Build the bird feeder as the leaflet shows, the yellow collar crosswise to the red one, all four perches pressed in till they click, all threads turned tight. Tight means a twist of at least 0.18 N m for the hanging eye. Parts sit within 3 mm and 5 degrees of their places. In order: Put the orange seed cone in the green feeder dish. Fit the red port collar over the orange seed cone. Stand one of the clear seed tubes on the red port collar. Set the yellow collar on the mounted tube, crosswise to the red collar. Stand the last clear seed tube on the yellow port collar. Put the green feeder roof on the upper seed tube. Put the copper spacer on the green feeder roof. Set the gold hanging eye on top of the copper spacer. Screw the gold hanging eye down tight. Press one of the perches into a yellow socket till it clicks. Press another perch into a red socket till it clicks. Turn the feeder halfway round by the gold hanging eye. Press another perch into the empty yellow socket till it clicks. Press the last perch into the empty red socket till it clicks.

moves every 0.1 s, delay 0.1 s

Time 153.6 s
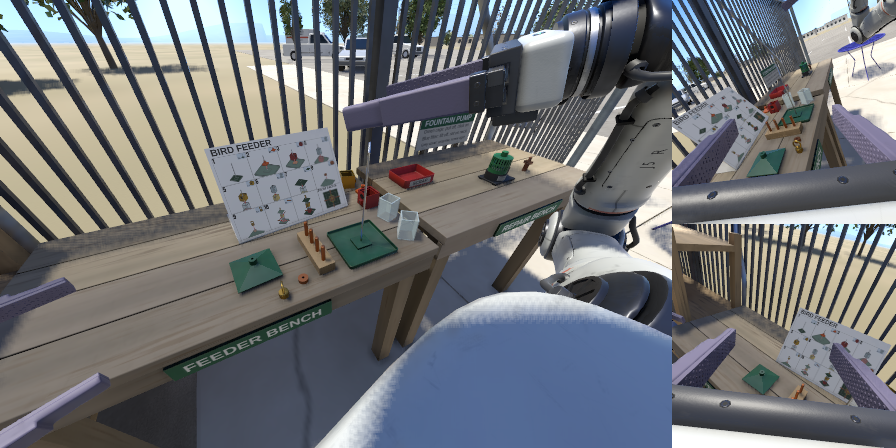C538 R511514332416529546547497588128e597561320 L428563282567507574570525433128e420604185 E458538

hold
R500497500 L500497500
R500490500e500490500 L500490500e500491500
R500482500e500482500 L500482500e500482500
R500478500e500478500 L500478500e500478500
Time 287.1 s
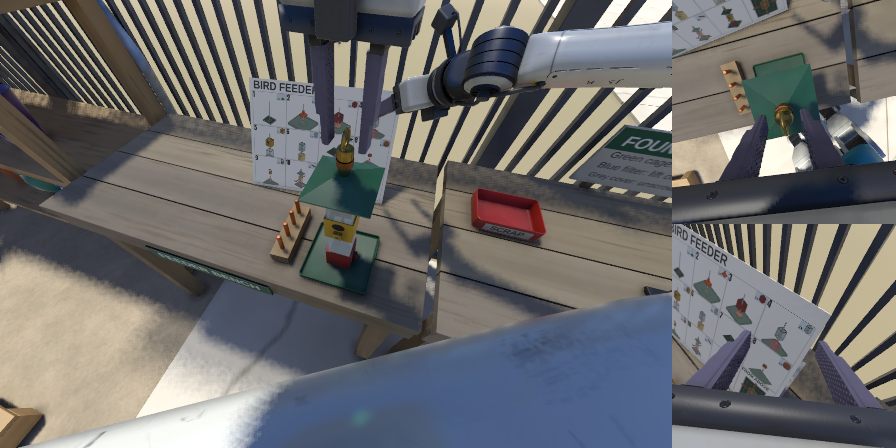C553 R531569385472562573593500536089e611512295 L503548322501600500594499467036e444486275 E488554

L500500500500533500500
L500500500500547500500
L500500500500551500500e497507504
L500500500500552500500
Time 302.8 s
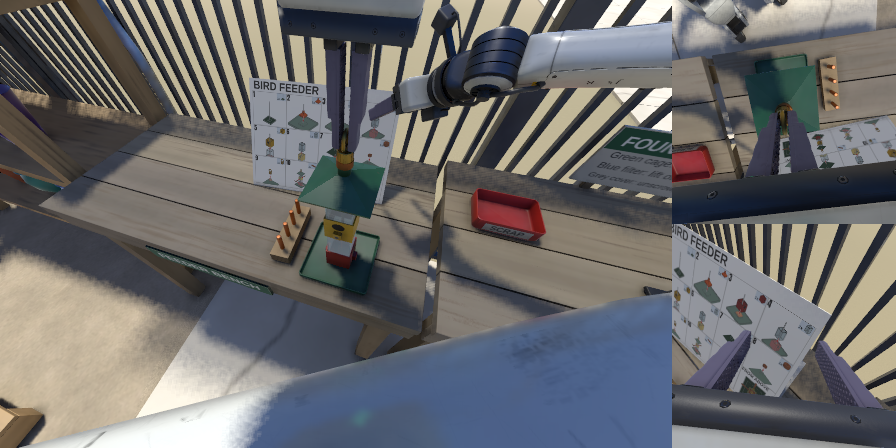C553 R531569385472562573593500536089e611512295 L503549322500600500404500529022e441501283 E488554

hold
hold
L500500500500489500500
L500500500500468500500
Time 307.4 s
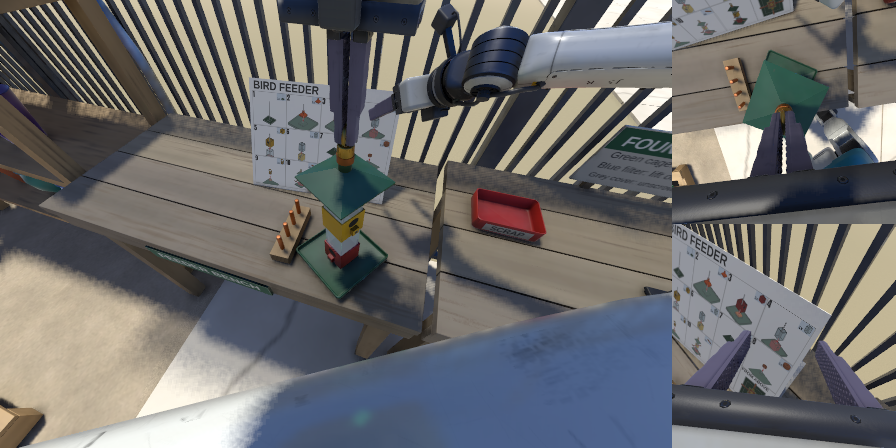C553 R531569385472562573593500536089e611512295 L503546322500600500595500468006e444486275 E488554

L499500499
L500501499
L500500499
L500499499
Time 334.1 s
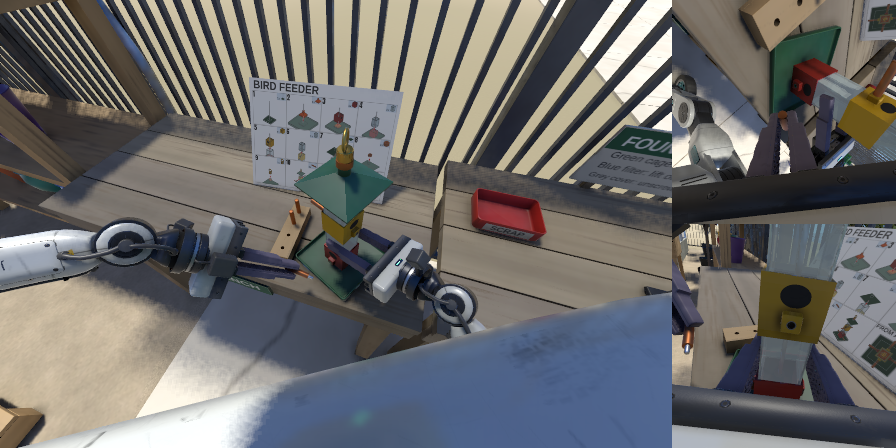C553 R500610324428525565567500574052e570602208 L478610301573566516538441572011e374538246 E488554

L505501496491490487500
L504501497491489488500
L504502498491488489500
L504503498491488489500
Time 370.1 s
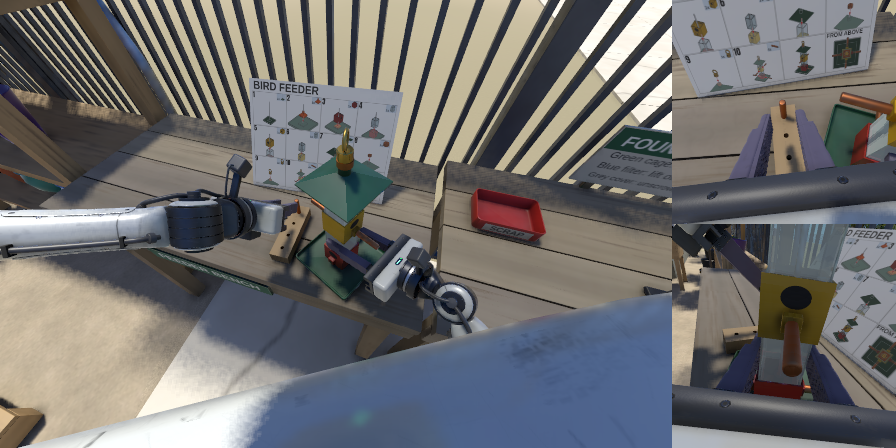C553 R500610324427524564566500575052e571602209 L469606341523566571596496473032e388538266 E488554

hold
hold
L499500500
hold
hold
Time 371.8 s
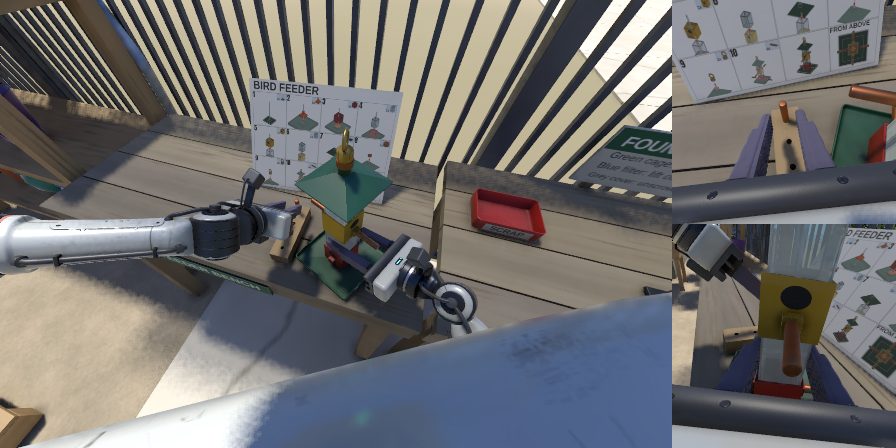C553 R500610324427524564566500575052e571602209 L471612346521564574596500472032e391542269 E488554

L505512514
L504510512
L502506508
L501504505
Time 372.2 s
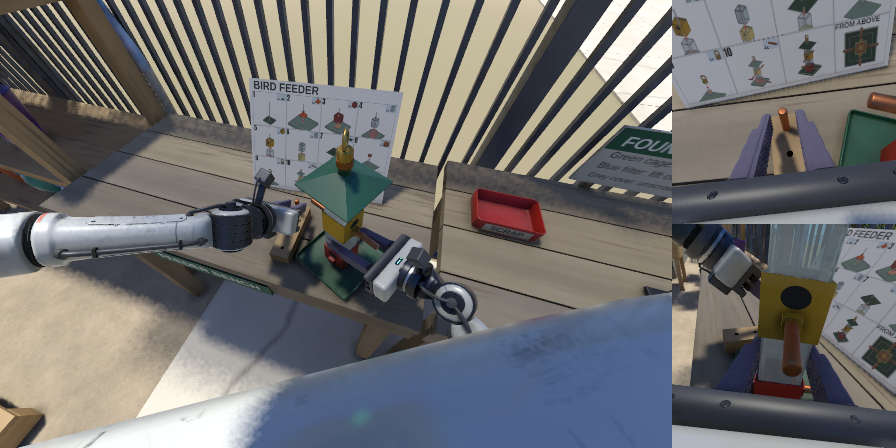C553 R500610324427524564566500575052e571602209 L472617352521564574596500472032e395545272 E488554

hold
hold
L500500500500500501468
hold
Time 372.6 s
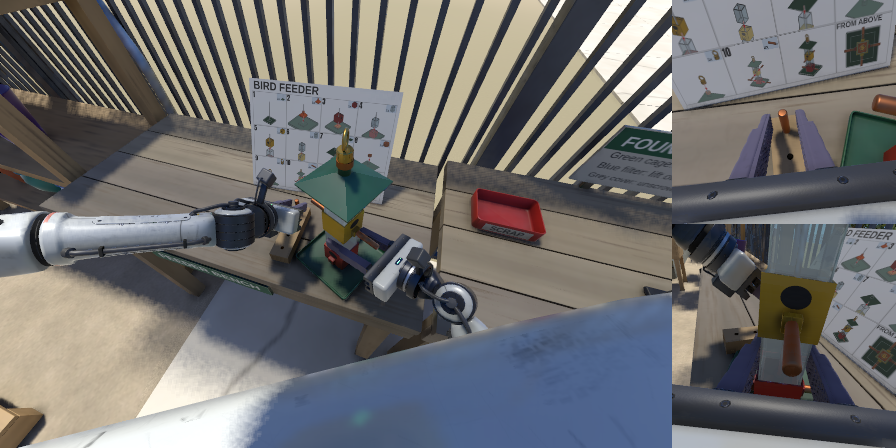C553 R500610324427524564566500575052e571602209 L473618353521564574596500472032e396546272 E488554

hold
L499500500
hold
hold
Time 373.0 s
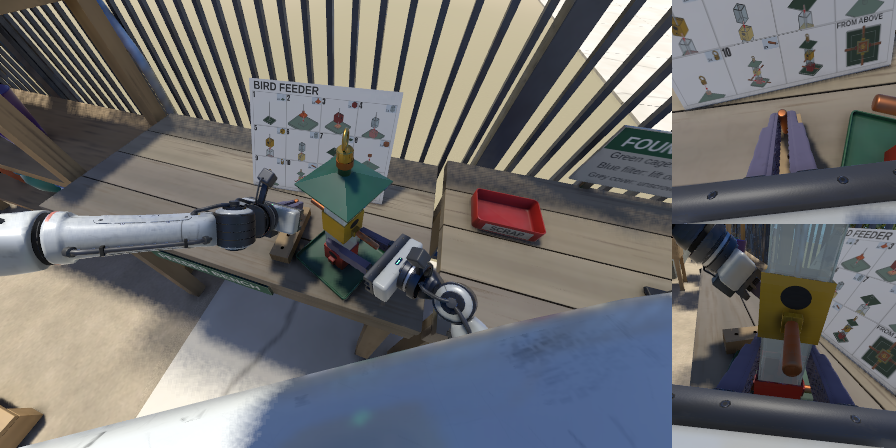C553 R500610324427524564566500575052e571602209 L473618353521564574596501472010e396546272 E488554

hold
hold
hold
hold
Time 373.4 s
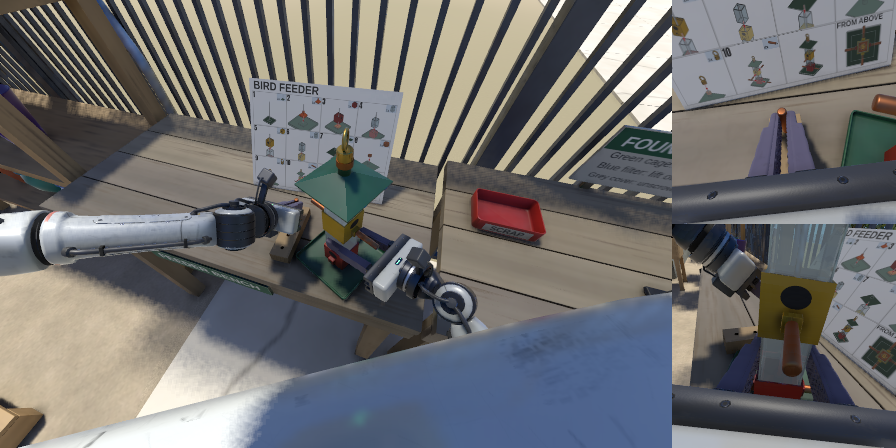C553 R500610324427524564566500575052e571602209 L473618353521564574596501472009e396546272 E488554

hold
L500498500
L500496500
L500492500499500499500
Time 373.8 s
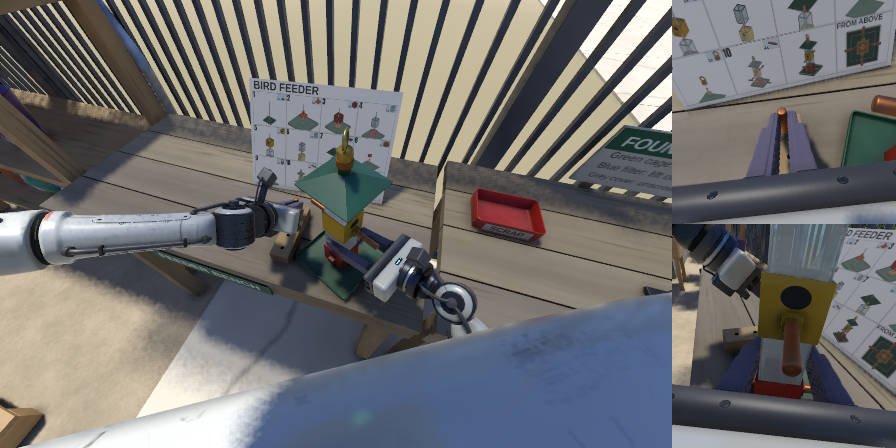C553 R500610324427524564566500575052e571602209 L473618353521564574596501472011e396546272 E488554

L499489500499499498500
L497488501499497497500
L496490502497495495500
L494492504496493493500
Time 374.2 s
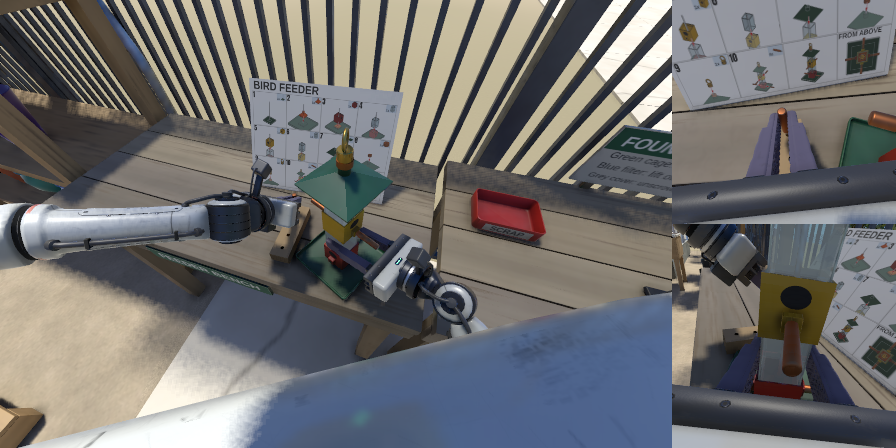C553 R500610324427524565566500575052e571602209 L472614353521565573597498474011e395543272 E488554

L491494505495490491500
L490497504494489490500
L490498503494488489500
L491498501494487488500
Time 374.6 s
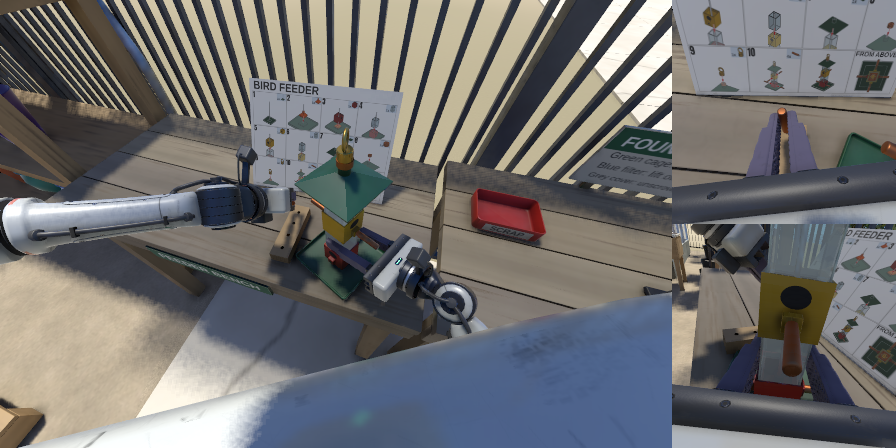C553 R500610324427524565566500575052e571602209 L468611355520568571598481491011e393542271 E488554

L491498500493487488500
L492498499493488488500
L493498498493488489500
L494498496493487489500
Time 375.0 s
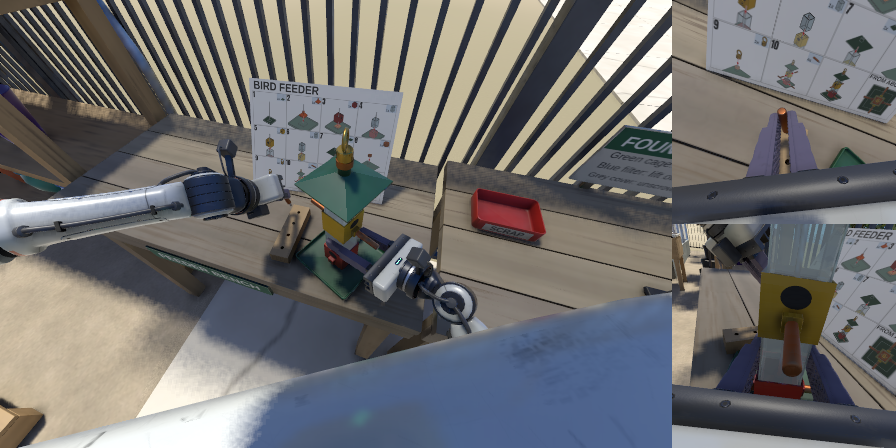C553 R500610324427524565566500575052e571602209 L464610355519571568592464512011e391543269 E488554

L495498495493487488500
L496498493494488488500
L497498492494488489500
L497498491493487489500
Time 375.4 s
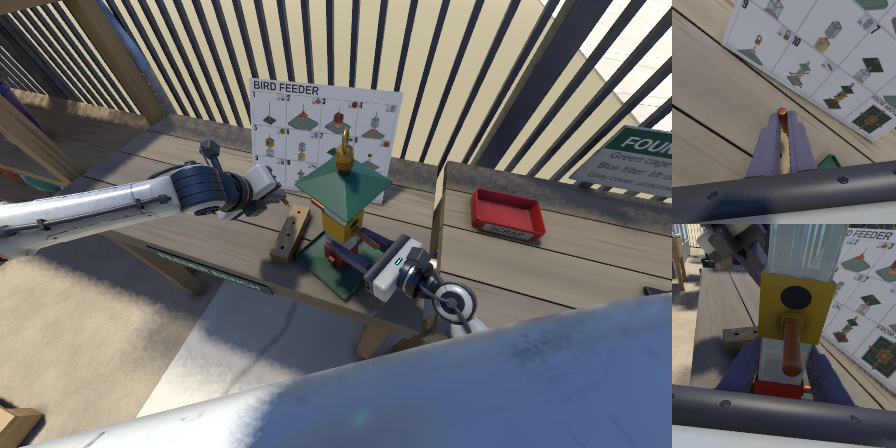C553 R500610324427524564566500575052e571602209 L462609353519574565582452531011e389545266 E488554

L498498490493487488500e496500496
L499498489493488488500
L500498487493488489500
L501498486492488489500
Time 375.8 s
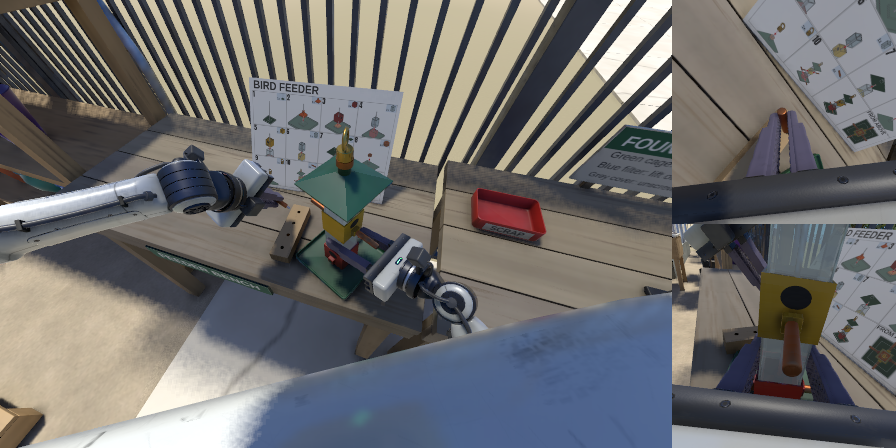C553 R500609324427524564566500575052e571602209 L462608348521577560562442553011e387545264 E488554

L502498485493488489500
L502499484493487489500
L503499483493487489500
L504499482493488488500
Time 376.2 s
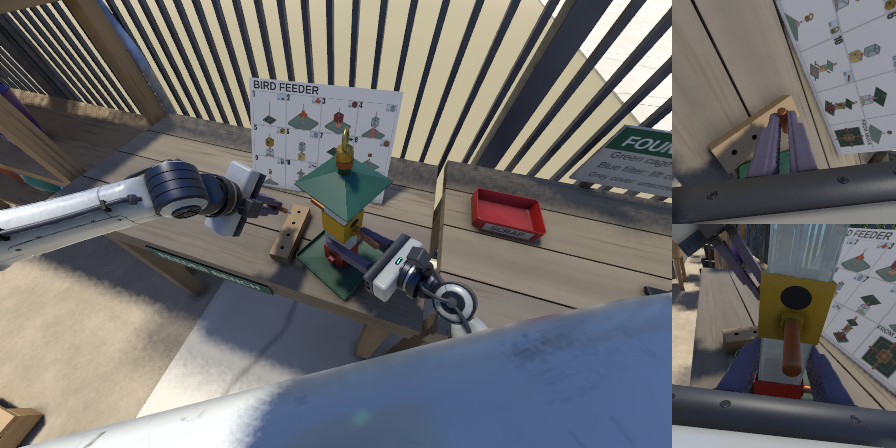C553 R500609324427524564566500575052e571602210 L462607341523579556540440569011e385547261 E488554

L505499481493488488500
L505500480493487489500
L506500480493487489500
L507501479492488489500
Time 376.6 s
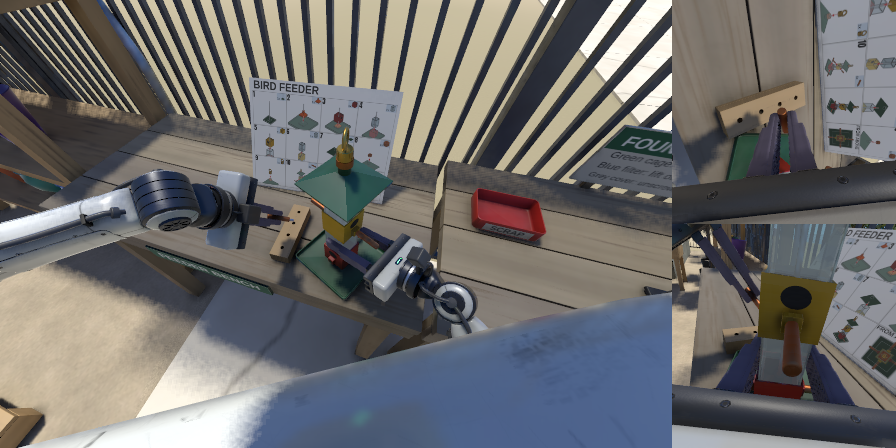C553 R500609324427524564566500575052e571602210 L465607332527581553515442580011e383550258 E488554

L508501478492488489500
L509502478493487489500
L509503478493487489500
L509504477493488489500
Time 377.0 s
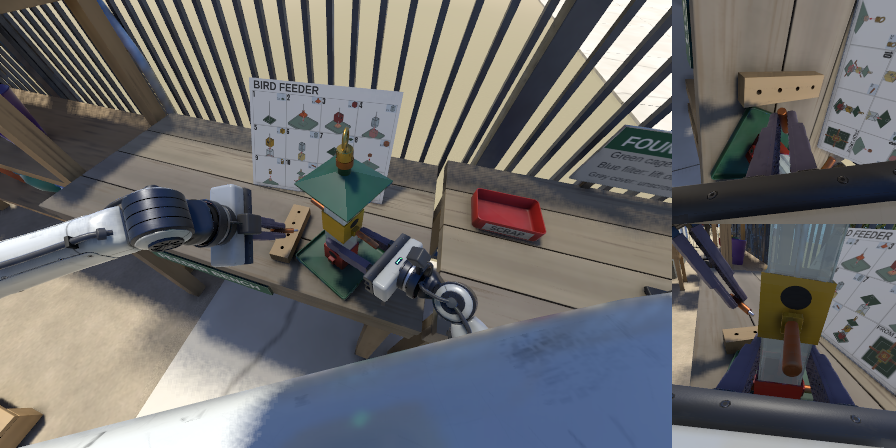C553 R500609324427524564566500575052e571602209 L468607324530581550492450586011e382553254 E488554

L510505477493488489500
L511506477493487489500
L512508478492487489500
L511510479492487489500
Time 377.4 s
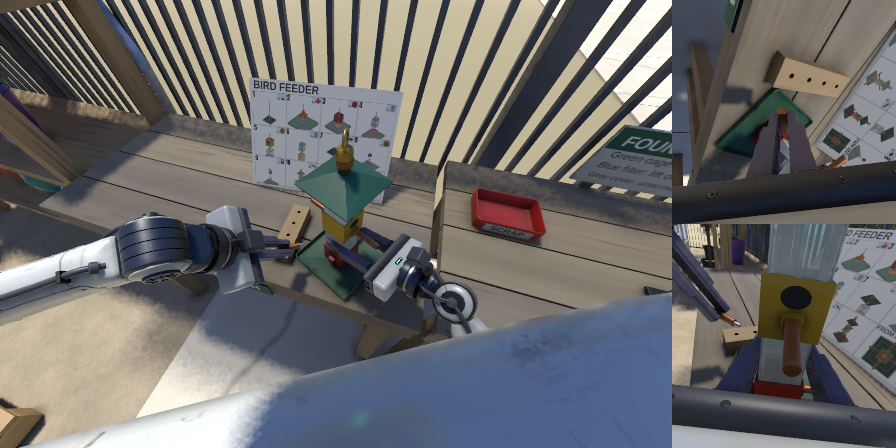C553 R500609324427524564566500575052e571602210 L473610313535581548465464586011e381558250 E488554

L511511480493487489500e501513491
L512514481493487489500
L512517483493487489500
L511519487493487490500
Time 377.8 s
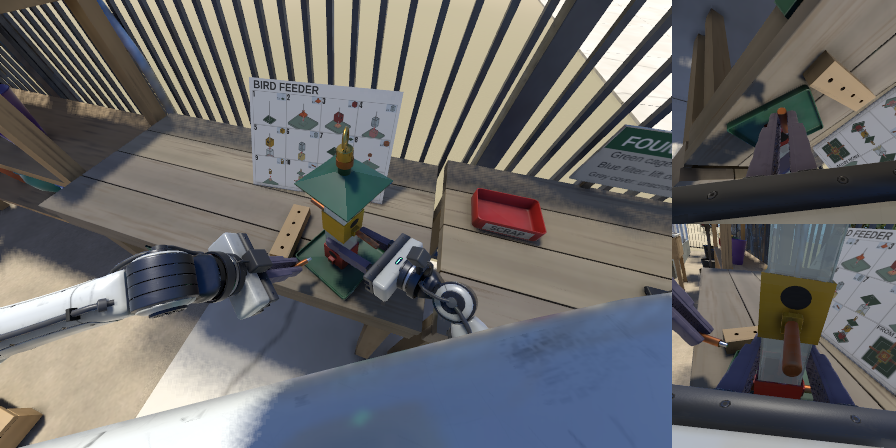C553 R500609324427524564566500575052e571602210 L478615304539579546443482580011e382565246 E488554

L511520491494488491500
L512519497495490492500
L512516502496492494500
L511511506497495496500
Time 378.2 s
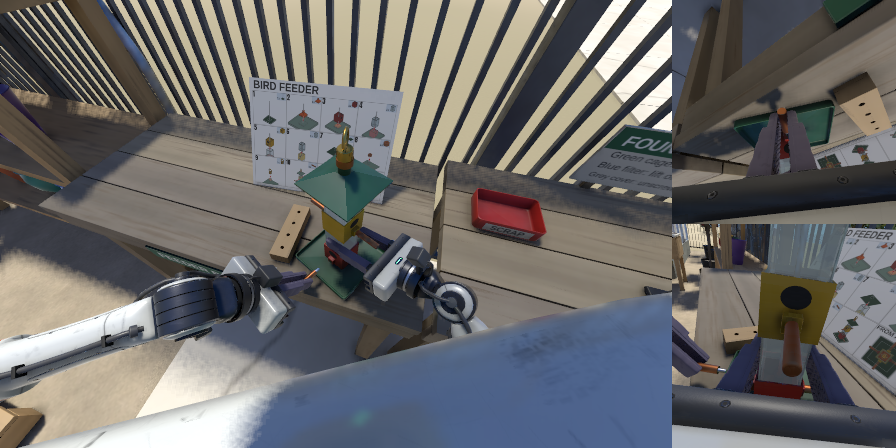C553 R500609324427524564566500575052e571602210 L483624302542578547429496570011e385574242 E488554

L510506508499497497500
L507502507
L504501505
L502500502
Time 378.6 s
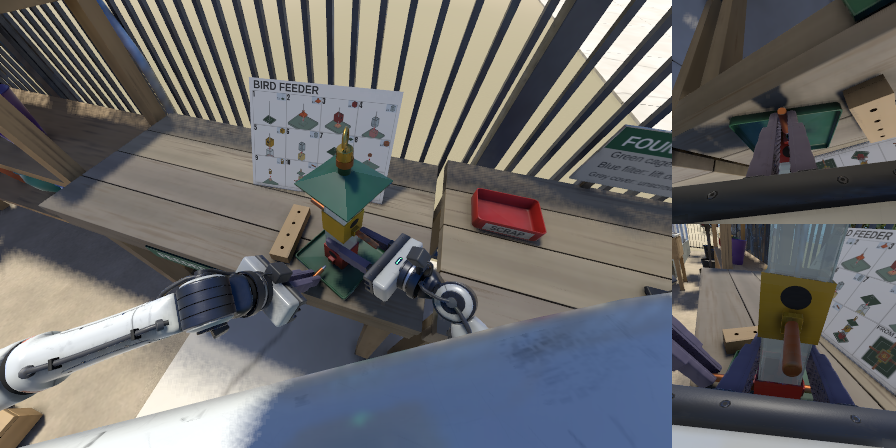C553 R500609324427524564566500575052e571602210 L487626305543577547426500567011e389577243 E488554

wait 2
L500500500
hold
L501499501499500501500
L501499502
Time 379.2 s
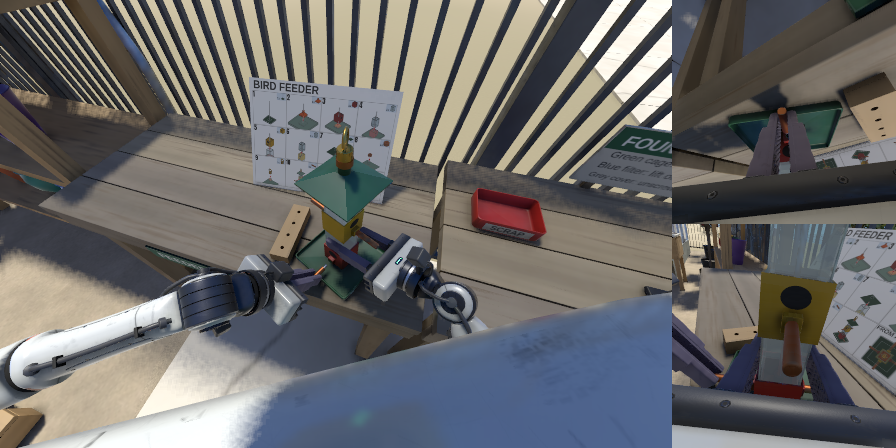C553 R500609324427524564566500575052e571602210 L488626305543577547426500567011e390578244 E488554

L501499503
L501500503499499501500
L503500503
L504500504500500500500
